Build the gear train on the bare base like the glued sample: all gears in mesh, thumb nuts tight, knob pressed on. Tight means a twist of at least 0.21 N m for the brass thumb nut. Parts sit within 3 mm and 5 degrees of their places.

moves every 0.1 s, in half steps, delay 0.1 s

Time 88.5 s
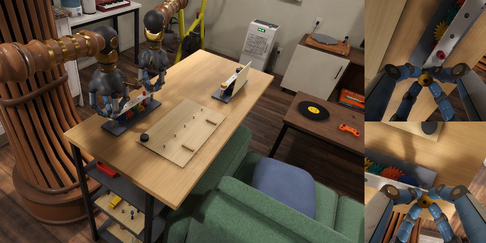C539 R450647440500600500409500458024t500478679i522500679m500522679r477501679e388565357 L483647492500600500421500439024t500522679i522499679m500478679r478500679e503568594

R498498500500594500500e502510502 L498498502500594500500r512501494e502486498
R498498500500594500500m499488493 L498498502500594500500
R498498500500594500500 L498498502500594500500
R498498500500594500500e500510500 L500498502500594500500e502492498
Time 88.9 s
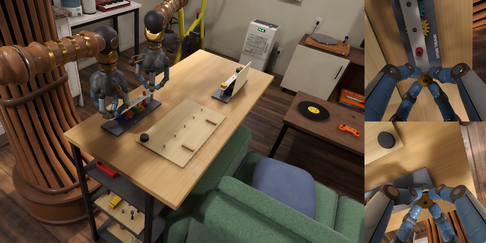C539 R450647440500600500404500528024t500478679i522500678m501522679r478501679e388567357 L483648492500600500400500508024t500522679i522499679m500478678r478500678e504565594

R498498500500594500500 L500498502500594500500
R498498500498594500500 L498498502500594498500
R498498500498594500500e500512500 L498498502502594498500e501486492
R498498500500594500500m498487494r513497494 L500498502502594500500
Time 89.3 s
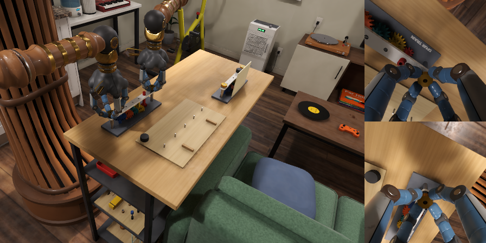C539 R450647440500600500447500585024t500479679i522500678m500522679r478501679e387570356 L483648492500600500430500572024t500521679i522499679m500478678r478500678e503564594

R498498500500594500500e502512502 L500498502500592500500t500491496i487503493m501512494
R498498500500594500500 L498498502500592500500
R498498500500594500500 L498498502500594500500e501490492
R498498500500594500500 L498498500500594500500
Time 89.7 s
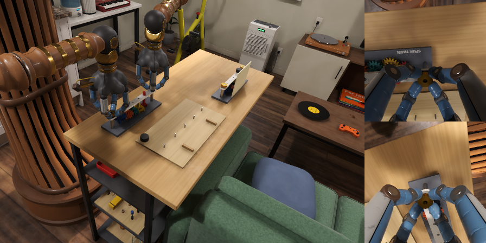C539 R449647440500600500517500599024t500479679i521501678m500522679r478501679e387573356 L483648492500600500495500600024t500521679i521499679m500478678r478500678e504562593

R498498500500594500500e504512504 L498498500500594498500
R498498500500594500500 L498498502500594498500
R498498500500594500500 L498498502500594500500e500490496
R498498500500594500500 L498498502502594500500
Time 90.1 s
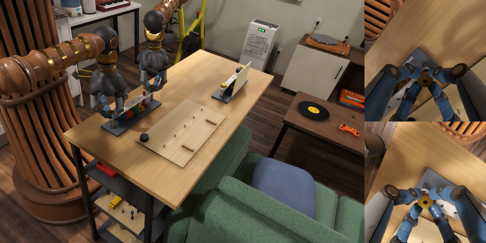C539 R449647440500600500578500563024t500479679i522501678m500522679r478501679e387576357 L483648492500600500563500578024t500521679i521499679m500478678r478500679e504560593

R498498500500594500500e502516504 L498498500500594500500
R498498500500594500500 L498498502500594500500
R498498500500592500500 L498498502500594500500e500494496
R498498500500592500500e502516504 L498498502500594500500
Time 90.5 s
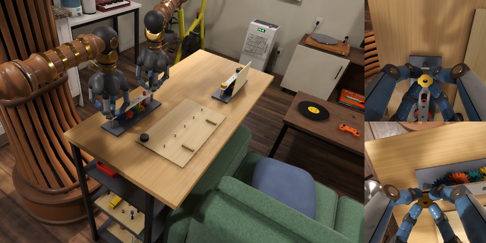C539 R449647440500600500600500495024t500479679i522500679m500522679r478501679e386580357 L484648492500600500599500517024t500521679i521499679m500478678r478500679e504558593

R498498500500594500500 L498498502500592500500
R498498500500594500500 L498498502500592500500
R498498500500594500500e500520504 L498498500500594500500e501494494
R498498500500594500500 L498498500500594500500
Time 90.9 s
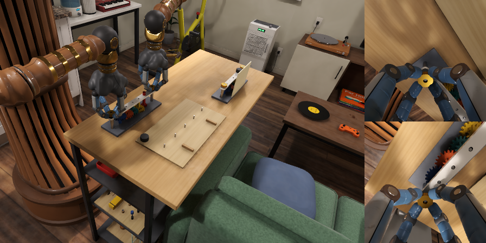C539 R450647440500600500572500430024t500478679i522500679m500522679r478500679e386585358 L484648492500600500585500448024t500522679i521499679m500478678r478500679e504557593

R498498500500594500500 L498498502500594500500
R498500500500594500500e500520504 L498498502500594500500e502496496
R498500500498594500500 L498498502500594500500
R496498500498594500500 L498498502500594500500e500494496
